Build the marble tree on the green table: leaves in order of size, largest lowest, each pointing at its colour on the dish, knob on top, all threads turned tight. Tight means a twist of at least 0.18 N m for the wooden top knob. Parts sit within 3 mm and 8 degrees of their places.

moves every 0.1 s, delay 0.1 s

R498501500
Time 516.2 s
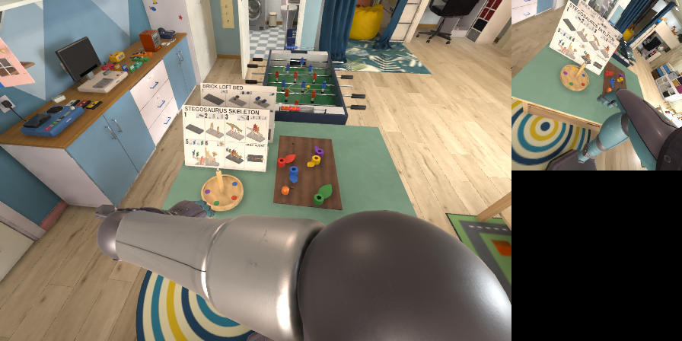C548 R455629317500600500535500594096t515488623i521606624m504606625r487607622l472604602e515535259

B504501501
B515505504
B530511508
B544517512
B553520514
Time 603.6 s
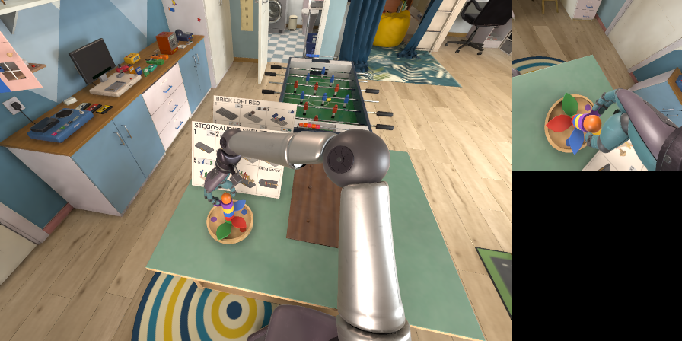C548 R472655363525596508407526475046t515517624i523577625m506577625r490540566l479540559e539562316

R502502499499435500500t500504500i500496500m500496500
R502502500499443500500t500499500i500496500m500496500
R501502500499458500500i500496500m500496500
Ri500496500m500496500
R499502502499497500500i500496500m500496500
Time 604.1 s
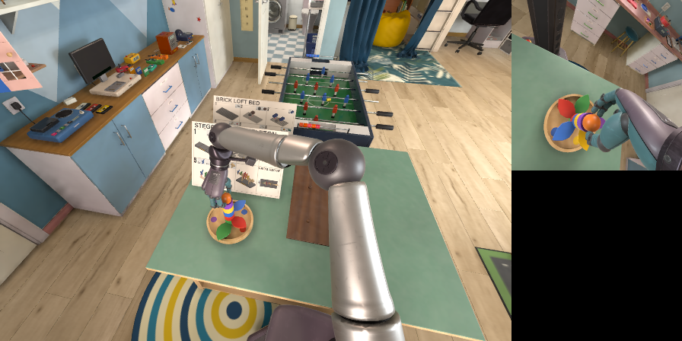C548 R472655363510597524462526411036t515518624i524570625m506570625r490540566l479540559e537573323

R499502502500518499500i500496500m500496500
R498503503500537499500i500496500m500496500
R497502503500554499500i500496500m500496500
R497502505500565500500i500496500m500496500
R497502505500571501500t501503500i499499500m500499500
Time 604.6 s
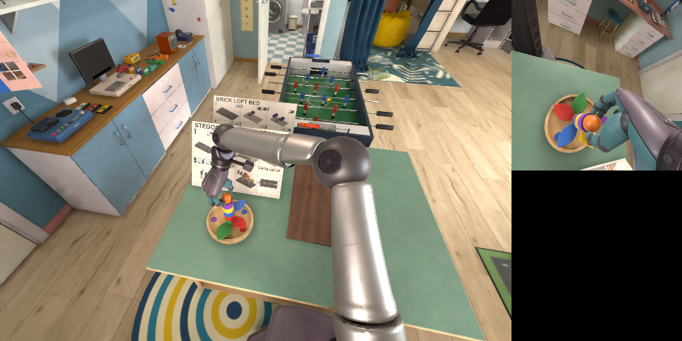C548 R472656363519596519432527431031t515518624i524564625m506564625r490540566l479540559e538571322

R498502506500572501500t501512499i499496499m500496498r500500498l500500499
R499502506500573501500t502520496i499493497m500493496r500500497l500500497e492457462
R500502506500572500500t502521496i499491497m500490496r500500497
R500502505500571500500t503521496i498489497m499488496r500500497l501500498
R501502505500569500500t503521495i498490497r500500497l501501498
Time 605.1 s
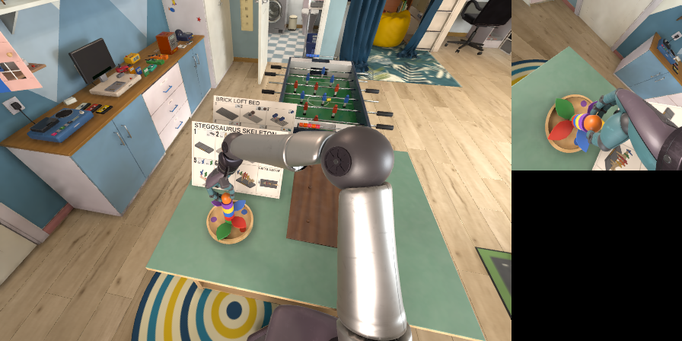C548 R472656364526596494406526521028t513521624i524563625m506565625r490540563l479540556e537557311

R502502504501567500500m499487495r500500497l501501498
R503503503501564500500t504520495r500500497l500500498
R503503502500563500500r500501497l500500498
R503503501500562500500
R503503500500563499500r500501498l500501498
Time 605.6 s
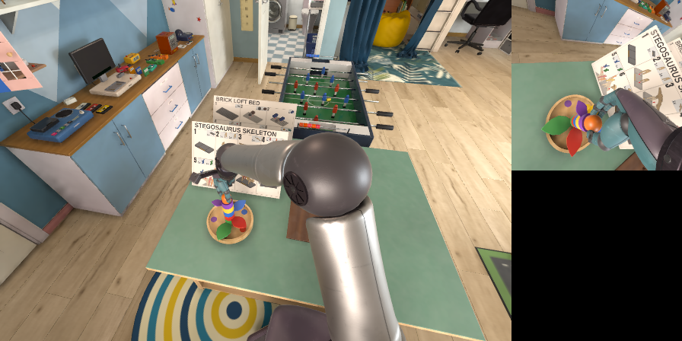C548 R473656364510597476459526588027t514522624i523563625m505565625r490540558l479540553e520549296

R503503499500565499500
R503503498499567499500
R503503498499570499500i499488496r499501499l500501499
R502503497499571499500
R501503496499572498500
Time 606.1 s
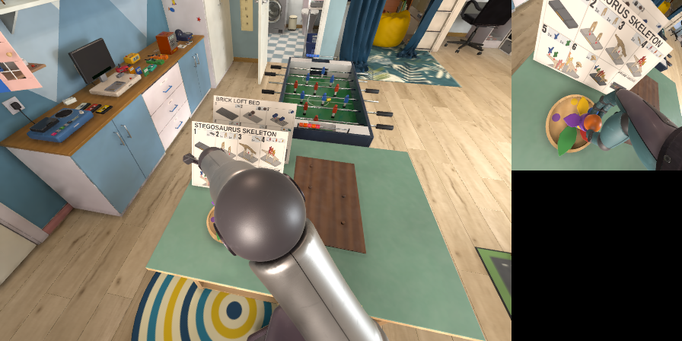C548 R474656365486596477546526585027t515522624i524563625m506565625r490542557l478542551e500552285

R500503495499572499500t501519495r500502499
R499503495499573499500
R497503495499573499500
R496503495499573499500
R495503495499572500500
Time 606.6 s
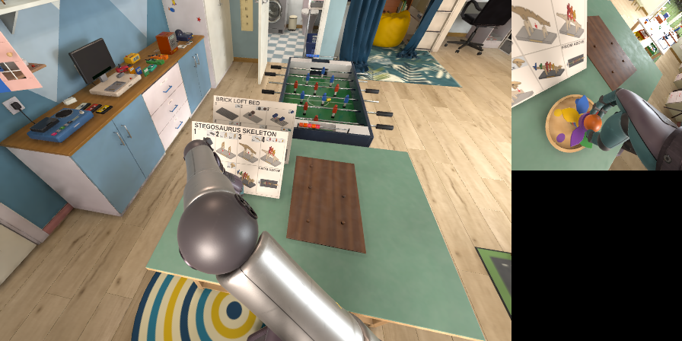C548 R474656364474596500596526505027t515522624i525563625m506565625r490543556l478542551e488563285

R495503496499567500500t501510498i499494498m500493497
R494503497499559501500t501500500i500499500m500499500
R495503498498544500500t500498500i500502500m500502500
R495503499499526500500t500496500i500504500m500504500
Rt499491500i500512500m500511500r500499502l500499501
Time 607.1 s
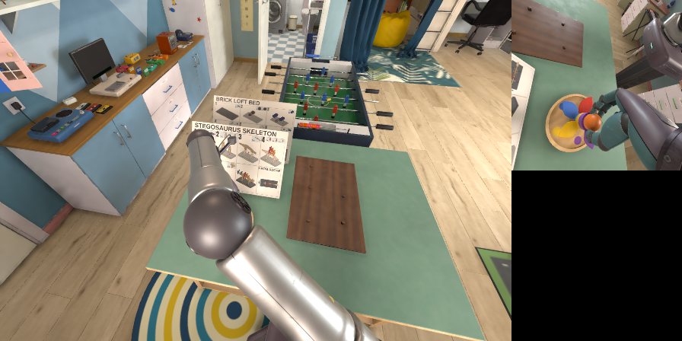C548 R474656363482596519568526432031t515521624i525566626m506567626r490543556l478542551e486572293

Rt500493500i500513499r500496504l501498505
Rt500499500i499509499r500499505l500499503
Ri499502500m500501500r500499503l501499505
R500502502499497500500i499499500r500501504l500499504
R500502502499487500500
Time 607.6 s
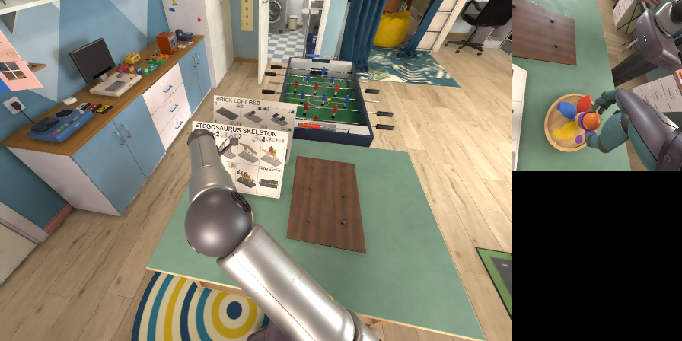C548 R473656363483597520565526428047t515516624i524578625m506577626r490541561l478540556e486573294

R500501503500473500500r500500503l500499502
R500501504500456501500r500500502
R500501505500442500500l501500501e500477474
R500502505500434500500r500499501e503474472
R499501505500431499500r500499501
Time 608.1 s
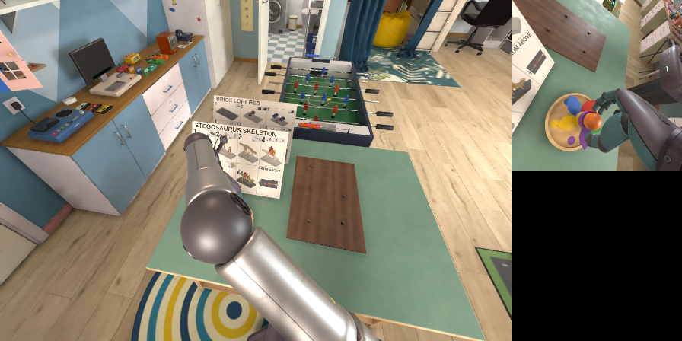C548 R474656363475596509591527468046t515516624i524577625m506577626r490541565l479539559e486570290

R499501505500430499500
R498501505500430499500
R497502505500430500500
R496502504500430500500
R496502504500430500500
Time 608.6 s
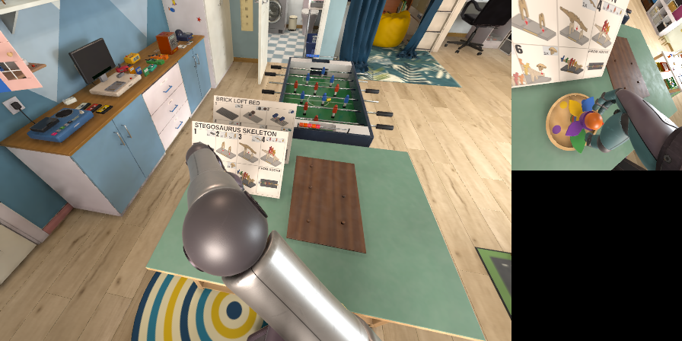C548 R473656364479596484577527558046t515516624i524577625m506577626r490540566l479539559e491559284

R496501503500430500500
R495501503501430500500
R495501502501430500500
R495501501501430500500
R496501500500430500500
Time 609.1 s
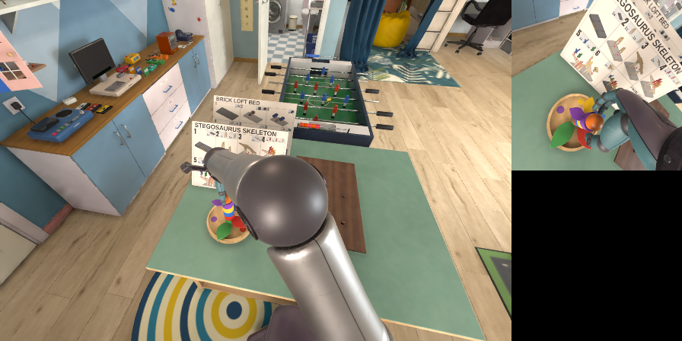C548 R472656364501596474495527596046t515516624i524577625m506577626r490540566l479539559e506550288

R496500500500429500500
R496501500500429501500
R496501500500429501500
R497501499499430501500
R498501498499430501500
